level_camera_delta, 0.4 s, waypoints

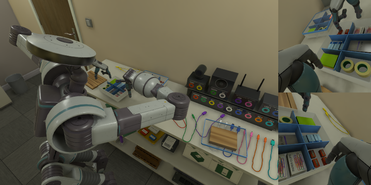R -116 905 1077, 1 100 -5, -3 5 100, 57, tips 21 5 153, 21 110 155, 9 55 93. L -363 870 1246, -7 100 -1, -99 -7 -14, 72, tips 21 5 153, 21 -121 155, 9 -54 93. Base. Camera 943, -3 65 76, 100 5 0

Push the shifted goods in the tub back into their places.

R500485501499500500501t500500500i500501500m500500500 L499505500499500503499t500500500i501503501m500500500 B500500500
